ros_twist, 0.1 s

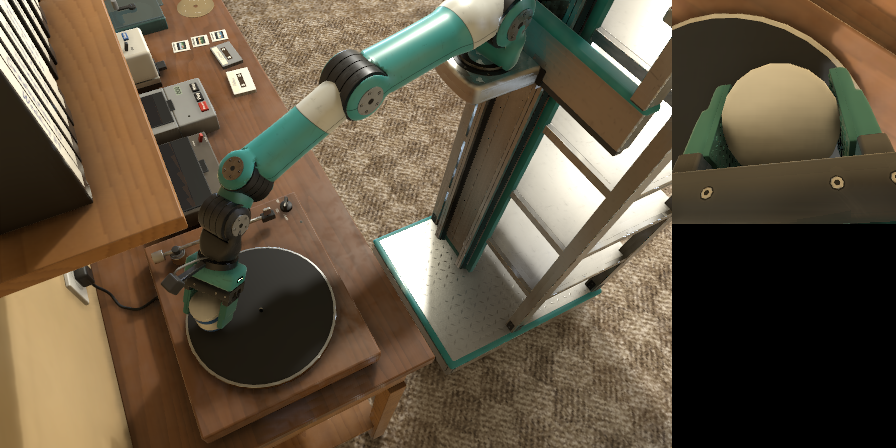R 938 123 926, 46 40 -79, 65 -76 0, 59. Camera 883 533 1752, -24 -49 -84, -90 43 0

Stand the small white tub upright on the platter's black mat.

twist: {linear: {x: 0.009, y: 0.008, z: -0.027}, angular: {x: -0.03, y: -0.02, z: 0.01}}
gripper: {position: 0.049}
